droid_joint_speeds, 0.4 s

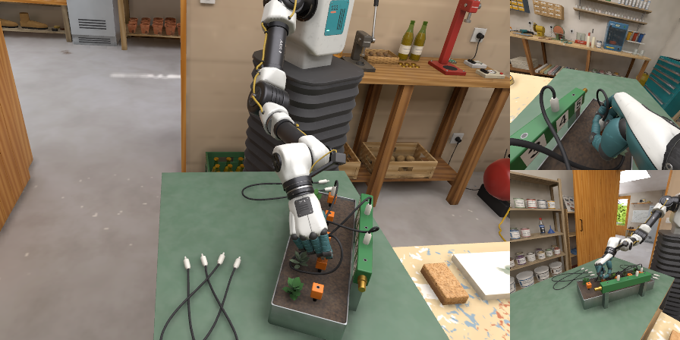R joints 32 28 61 25 -41 34, 639 -490 102, 44 26 -86, 74 -64 18, 0, tips 17 42 105, 19 52 107, 7 45 62, -10 43 55, -23 42 51. Torso joints 436. Base. Camera 1024 -1020 701, -66 52 -54, 57 82 9

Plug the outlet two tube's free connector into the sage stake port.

[0.00, -0.01, 0.00, -0.06, -0.01, 0.00, 1.00, 0.000, 0.003, -0.001, 0.000, 0.000, 0.000, 0.000, 0.000, 0.000, 0.000, 0.000, 0.000, 0.000, 0.000, 0.000, 0.000, 0.000, 0.000, 0.000]
